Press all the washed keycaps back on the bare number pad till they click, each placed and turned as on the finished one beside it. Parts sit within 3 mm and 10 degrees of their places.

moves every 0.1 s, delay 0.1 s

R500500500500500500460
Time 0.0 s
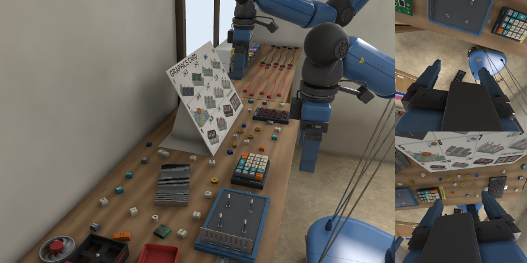C528 R535580508500600500525500597094e610538528 L558592401500600500525500597094e627559433

R501504502500500500460
R503512506500500500460
R506522510500497500460
R508530514500491500460
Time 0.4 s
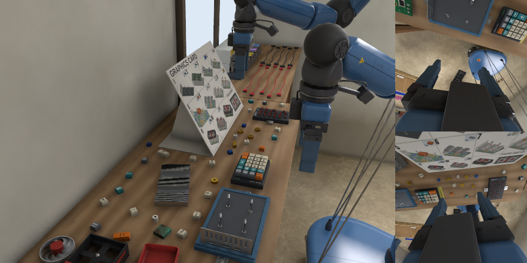C528 R536584510500600500524500597068e611539529 L558593401500600500525500597094e627559433

R509537519500485500467
R512543524500480500500
R514546528500476500500
R516545531500475500500
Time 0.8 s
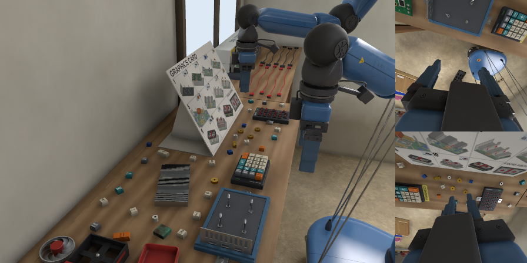C528 R541604521501600500494500600028e619546535 L558592401500600500525500597094e627559433

R518542534500475501500
R519537538500475501500
R522528543500476500500
R524518548500476500500
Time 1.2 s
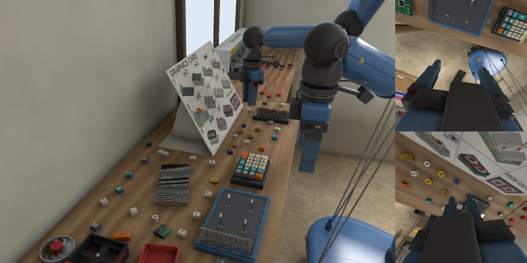C528 R550621538500600500457500590028e629552542 L558592401500600500525500597094e627559433

R525509550501475500500
R526503551501475500500
R526500551500475500500
R526500551500475500500
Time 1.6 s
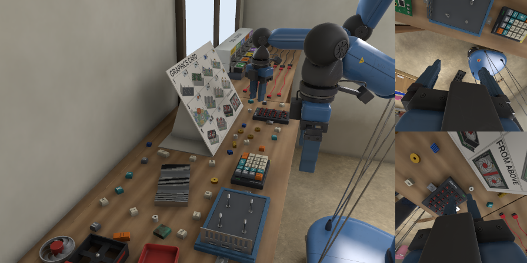C528 R561623561500600499426500567028e639556548 L558592401500600500525500597094e627559433

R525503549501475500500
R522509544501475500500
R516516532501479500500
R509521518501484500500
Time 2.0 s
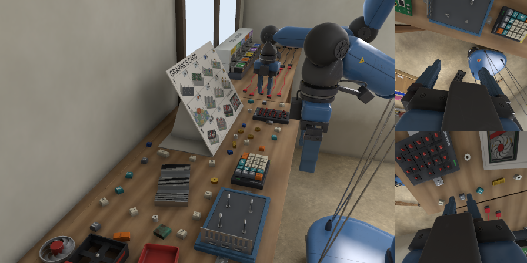C528 R570627579500600500407500537028e645557552 L558592401500600500525500597094e627559433

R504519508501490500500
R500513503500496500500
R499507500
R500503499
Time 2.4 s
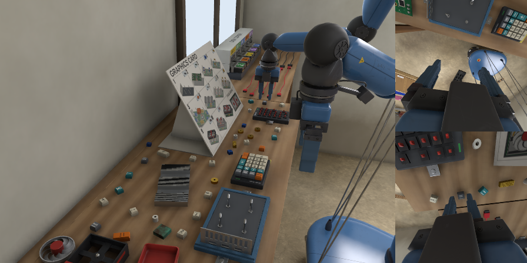C528 R571634582500600500404500528028e643557553 L558592401500600500525500597094e627559433

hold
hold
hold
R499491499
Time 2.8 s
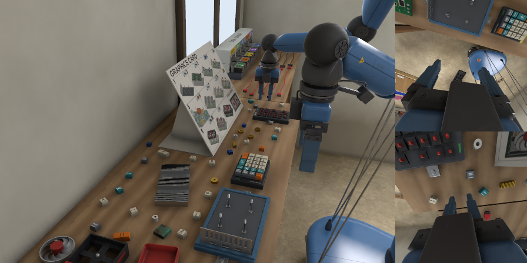C528 R571634581500600500404500528028e644557553 L558592401500600500525500597094e627559433

R498484498
R494486494500501500500
R490492490500502500500
R490502490500502500500
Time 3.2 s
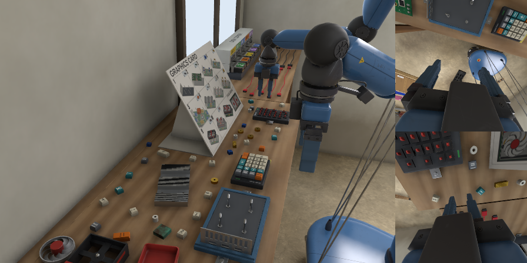C528 R569629579500600500405500530028e643556552 L558592401500600500525500597094e627559433

R493512492500502500500
R496513496
R499509499500501500500
R500505500
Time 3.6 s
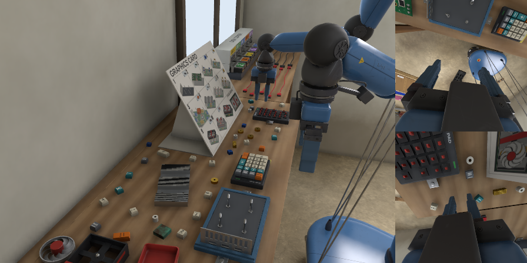C528 R566633577500600500405500532028e641556552 L558593401500600500525500597094e627559433

R500502500
hold
hold
R499492499
R497484497
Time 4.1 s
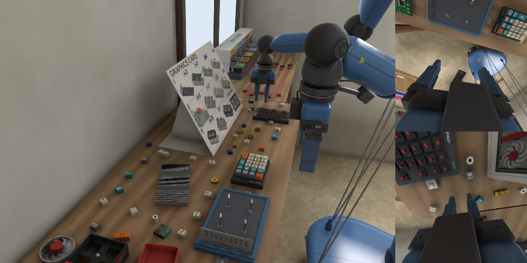C528 R567634577500600500405500532028e640556552 L558592401500600500525500597094e627559433

R492485495
R487491492
R484496490
R484498490
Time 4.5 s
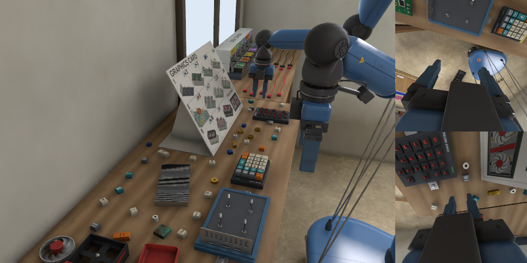C528 R563628574500600500405500532028e638555552 L558592401500600500525500597094e627559433

R487499493
R491499495
R496500497
R498500499 L501499500
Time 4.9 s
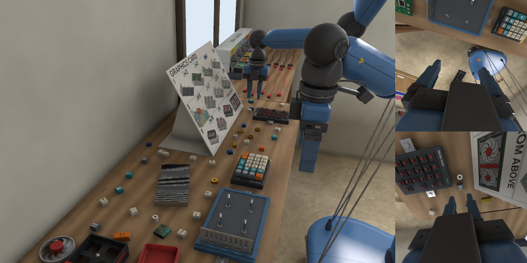C528 R557628571500600500405500532028e633553552 L558593401500600500525500597094e627559433

hold
hold
hold
R499512496500501500500
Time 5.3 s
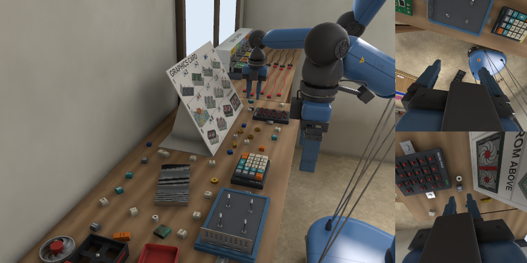C528 R557628571500600500405500532028e633553552 L558592401500600500525500597094e627559433

R499523493500502500500
R499521495
R500515498
R500510499
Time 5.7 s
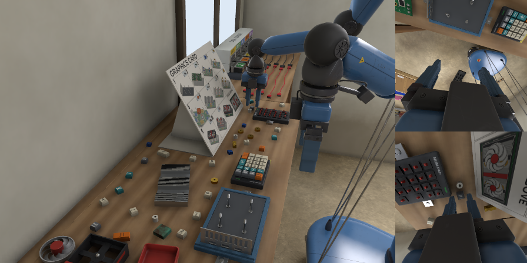C528 R556637569500600500406500534028e630552552 L558592401500600500525500597094e627559433

R500507499
hold
hold
R500500500500500500485
hold
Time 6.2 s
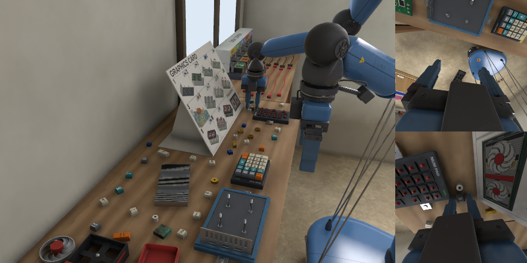C528 R556639569500600500406500534028e629551552 L558592401500600500525500597094e627559433

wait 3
R500500500
R500500500500500500495
hold
hold
R500492500
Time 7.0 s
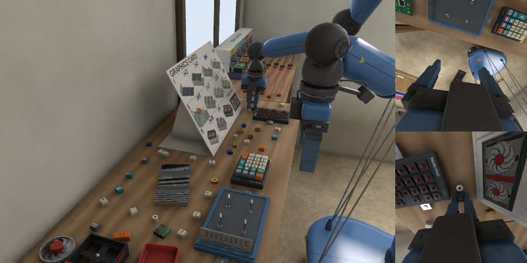C528 R556639569500600500406500534017e629551552 L558592401500600500525500597094e627559433

R501484500500502500500
R501481499500509500500
R501481498500517500500
R503482496500528500500
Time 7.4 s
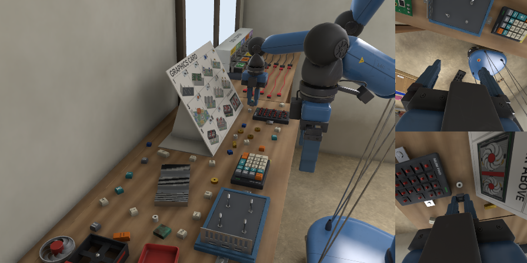C528 R556632568500600500410500543017e632553551 L558592401500600500525500597094e627559433

R504483494500536500500
R505485491500540500500
R506488488500540499500
R507492486500540500500
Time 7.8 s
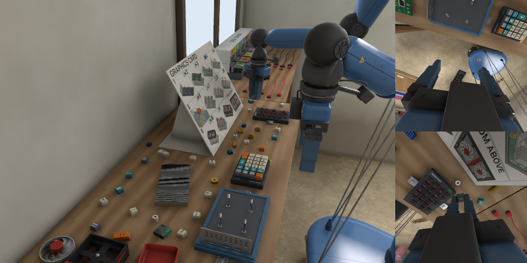C528 R558625565500600501446499584017e636555549 L558592401500600500525500597094e627559433

R509496484500541500500
R509499484499541500500
R509500484499539500500
R509503484500531500500
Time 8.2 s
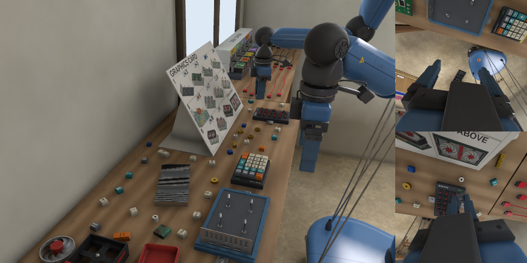C528 R561623559500600500497500600017e640556547 L558592401500600500525500597094e627559433

R508505485500522500500
R505506491500512500500
R501505497499504500500
hold
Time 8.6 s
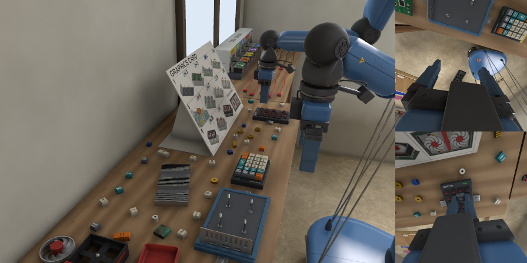C528 R565625553500600501532499595017e644557546 L558592401500600500525500597094e627559433

R500501500500500500500
hold
hold
hold
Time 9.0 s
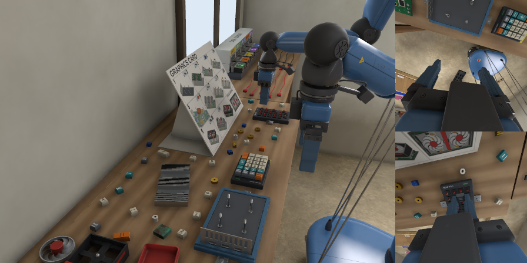C528 R565626553500600500533500594017e644557546 L558592401500600500525500597094e627559433

R500507500
R499513500
R499510500
R499505500
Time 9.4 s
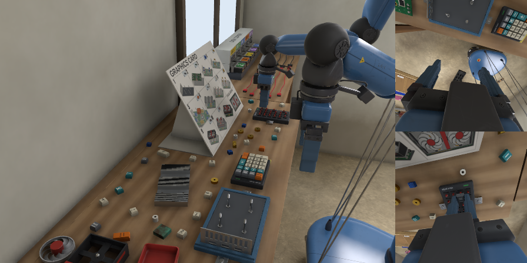C528 R565630553500600500533500594017e643557546 L558592401500600500525500597094e627559433

R500505500
R500505500
R500504500
R500503500500500500510
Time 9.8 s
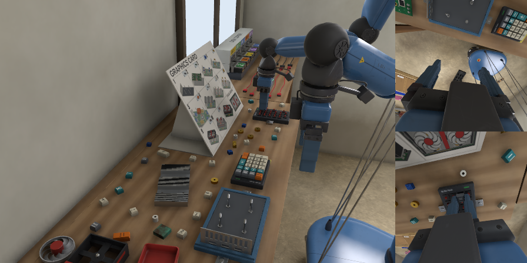C528 R564632553500600500533500594017e642557546 L558592401500600500525500597094e627559433

R500502500500500500504
hold
hold
R501499500
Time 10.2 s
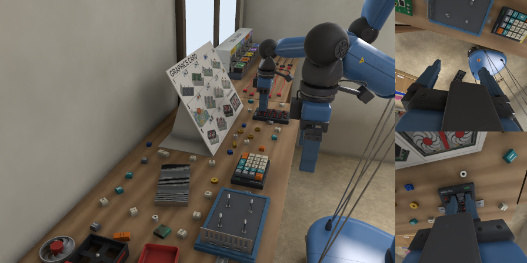C528 R564633553500600500533500594021e642557546 L558592401500600500525500597094e627559433

R501494501
R500491502
R501493508502500500500
R502498512503500499500
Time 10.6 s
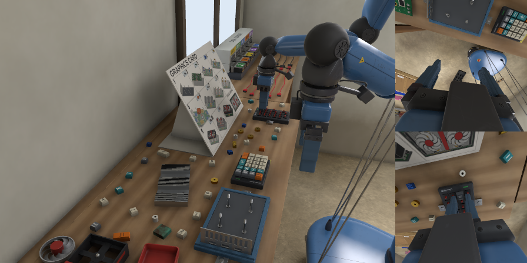C528 R565630555500600501533499594021e643557546 L558592401500600500525500597094e627559433

R501503509
R500506503
hold
R500503500
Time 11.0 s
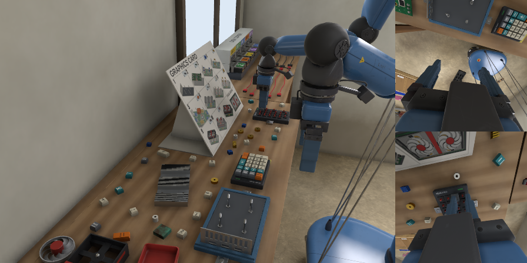C528 R565631557501600503533497594021e642557546 L558592401500600500525500597094e627559433

hold
hold
R500512500
R500519500
R500519501
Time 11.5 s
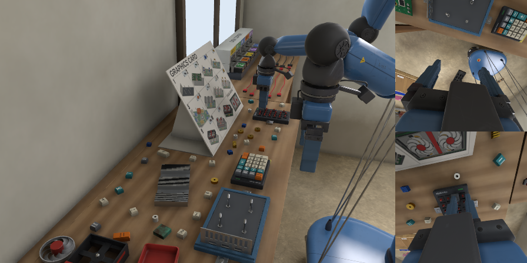C528 R565631557501600502533498594021e641556547 L559592400500600500525500597094e627559433

hold
R501518501
R501517501
hold
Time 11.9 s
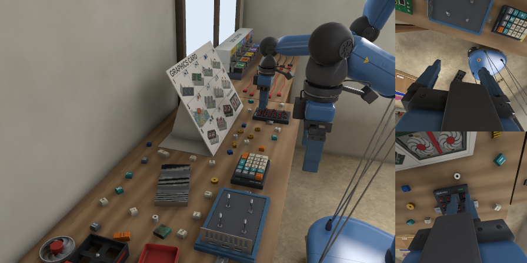C528 R565631557500600502532499595021e642556547 L559592400500600500525500597094e627559433

hold
hold
R500500502500500499500
R499485505499499500507
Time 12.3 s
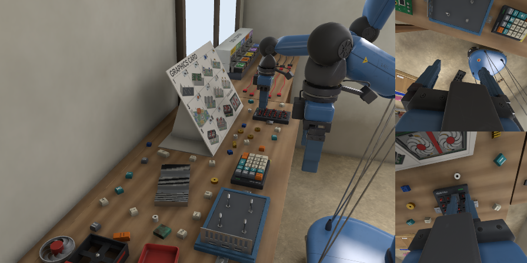C528 R565631557500600501532499595021e642557547 L559592400499600500525500597094e627559433

R495478517499494500500
R494481530500487500500
R494488538500478500500
R494496540500472500500
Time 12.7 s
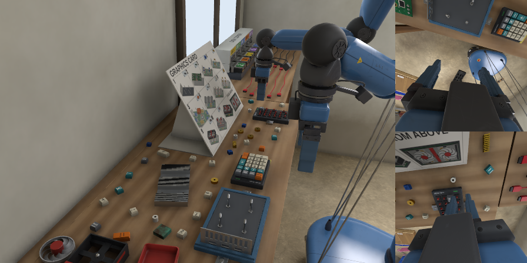C528 R562624566500600500518500598028e639556550 L558592401500600500525500597094e627559433

R492505540501470500500
R492513538501470500500
R494519527500476500500
R497521513500483500500
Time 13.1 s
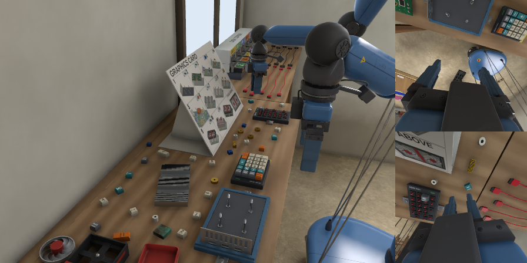C528 R559627583500600500474500597028e632552557 L558592401500600500525500597094e627559433

R500517504501491500500
R501510501501497501500
R501505500
R500502500
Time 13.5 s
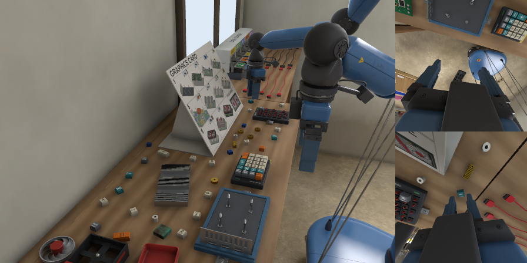C528 R559634585500600500462500593028e630551558 L558592401500600500525500597094e627559433

hold
hold
hold
hold
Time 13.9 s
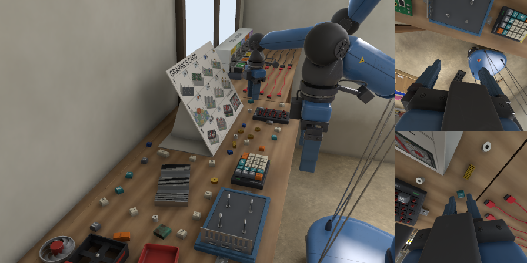C528 R559634585500600500463500593028e630551558 L558592401500600500525500597094e627559433

R500505500500499500500
R500510500500498500500
R499510501
R499507501
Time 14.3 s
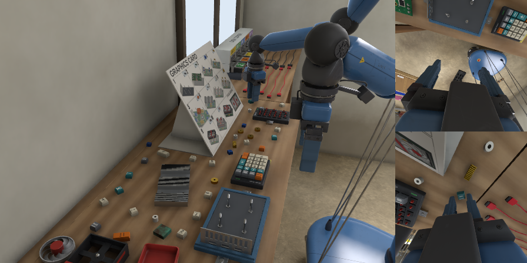C528 R559637585500600500461500592028e628550559 L558592401500600500525500597094e627559433

hold
hold
R501500500500500500485
hold
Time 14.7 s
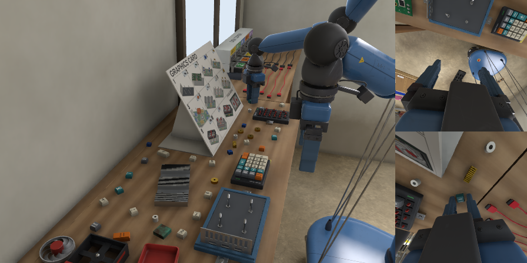C528 R559638586500600500461500592028e628550559 L558592401500600500525500597094e627559433

hold
hold
hold
hold
hold
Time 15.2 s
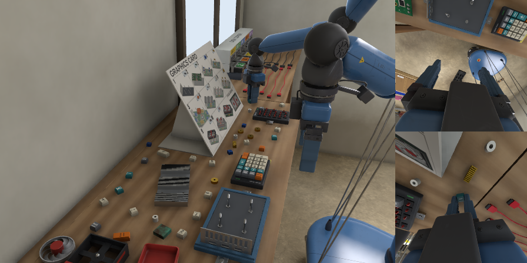C528 R559638586500600500461500592017e628550559 L558592401500600500525500597094e627559433

hold
R500491499
R500481498
R503474493500505500500
R506470487500511500500
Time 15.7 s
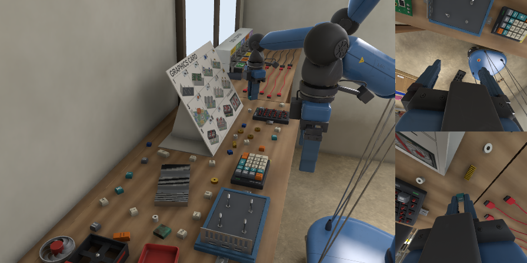C528 R559631584500600500464500593017e632552557 L558592401500600500525500597094e627559433

R510475477500517499500
R512484469499521499500
R513493466499523500500
R514498465500524500500
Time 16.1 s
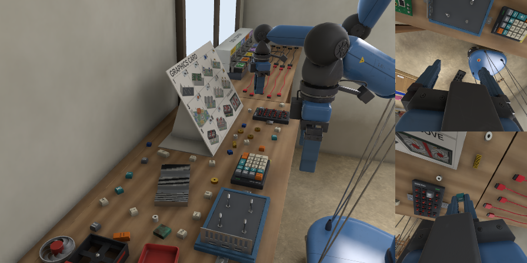C528 R564623572500600500493500600017e641556551 L558592401500600500525500597094e627559433

R514502464500524500500
R514504466499523500500
R511507474499519500500
R507510483500513500500
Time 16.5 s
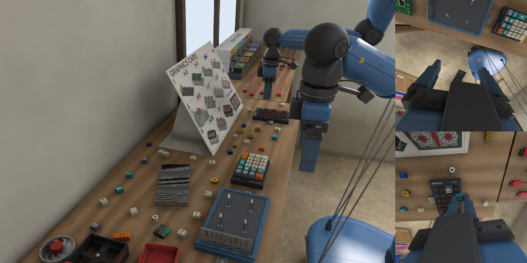C528 R570625558500600500527500596017e649558546 L558592401500600500525500597094e627559433

R503509492500507500500
R501506498
R500503500
R500501500
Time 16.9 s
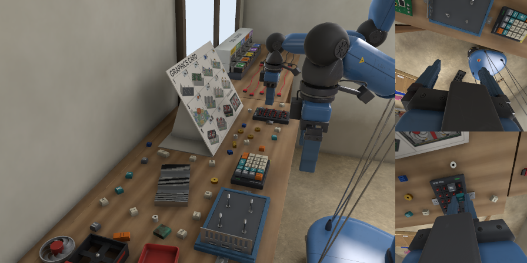C528 R571628556500600500533500594017e649558546 L558592401500600500525500597094e627559433

R500500500
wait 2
R500504500
R500509501
R499509501
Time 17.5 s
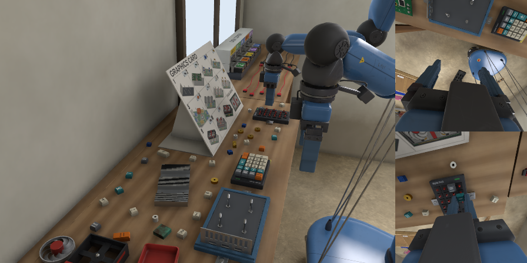C528 R571629556500600500533500595017e649558546 L558592401500600500525500597094e627559433

R500506500
R500504500
R500504500500500500510
R500502500500500500504
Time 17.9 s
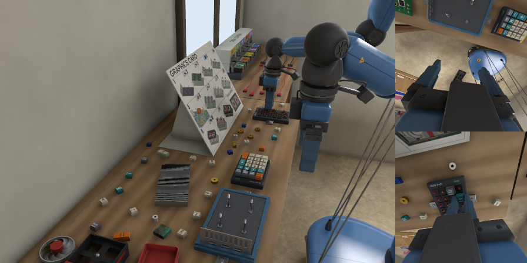C528 R571632556500600500533500595017e648558546 L558592401500600500525500597094e627559433

hold
hold
R500499500
R500494500
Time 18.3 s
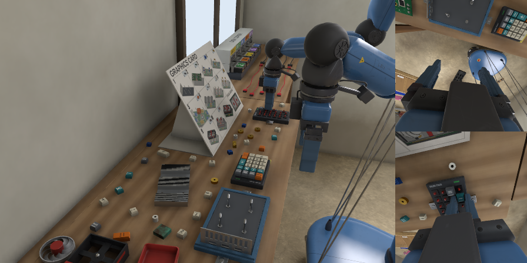C528 R571633556500600500533500595021e648558546 L558592401500600500525500597094e627559433

R500490502
R501493507501500499500
R502499512502500499500
R501506509
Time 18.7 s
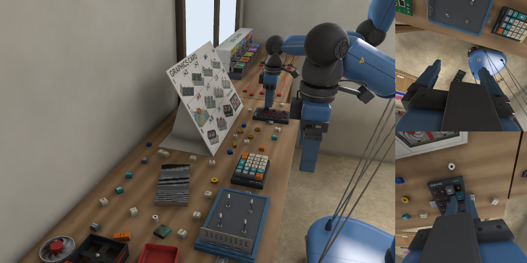C528 R571630557500600501533499595021e649558546 L558592401500600500525500597094e627559433

R500512504501500500500
R500515501
R500519501
hold
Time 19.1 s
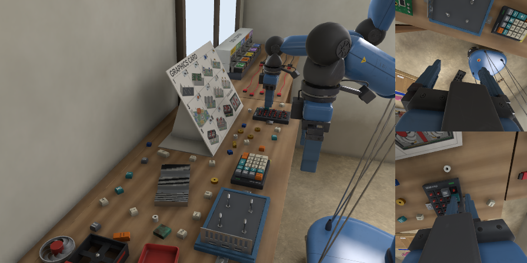C528 R571631559499600502532498595021e648558547 L559592400499600500525500597094e627559433

R501519502
hold
hold
R501501502500500499500
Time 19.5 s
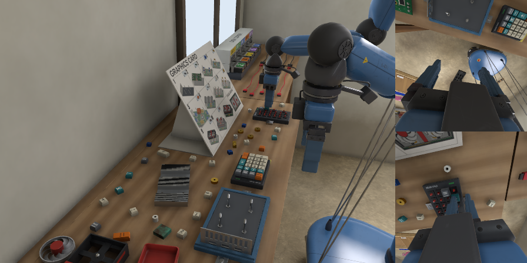C528 R571631559499600501532499595021e648558547 L559592400499600500525500597094e627559433

R503485504499499499507
R509478510500491500500
R519481516500481500500
R527489520500469500500
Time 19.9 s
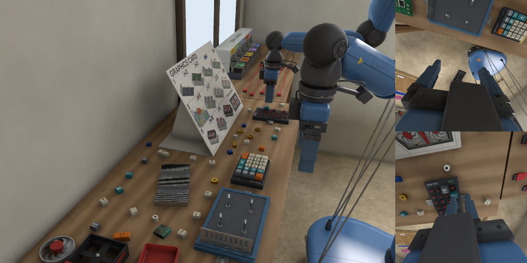C528 R573626563500600500523500597025e653559547 L557593401500600500525500597094e627559433

R528496521501460500500
R525505521501457500500
R521512520500458500500
R515519515500466499500
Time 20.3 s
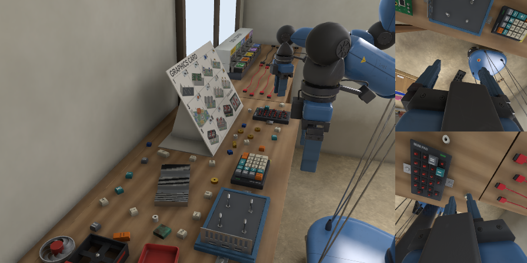C528 R585625572500600500464500593028e661560546 L559592400500600500525500597094e627559433

R508522508501475500500
R503518503501487500500
R501511500500496500500
R500505499
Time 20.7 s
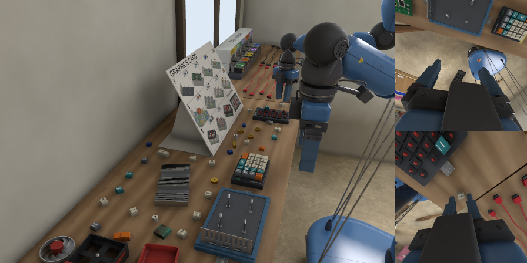C528 R588633575500600500437500578028e661560546 L558592401500600500525500597094e627559433

hold
hold
R501506500500501500500
R502511499
